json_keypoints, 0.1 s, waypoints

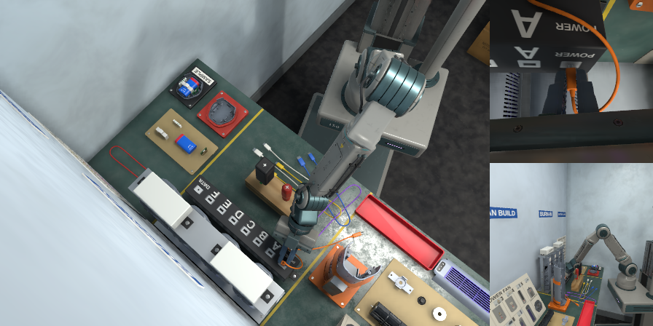R 639 -67 116, 68 -5 -73, 9 100 1, 11. Camera 804 -52 1351, -30 -17 -94, -37 93 -5
{"arm": {"points": [557.5, -61.0, 204.2, 637.4, -82.7, 116.0, 640.1, -51.9, 116.3]}}

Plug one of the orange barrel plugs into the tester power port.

{"arm": {"points": [558.2, -60.9, 191.3, 637.9, -77.1, 102.5, 639.6, -57.1, 102.7]}}
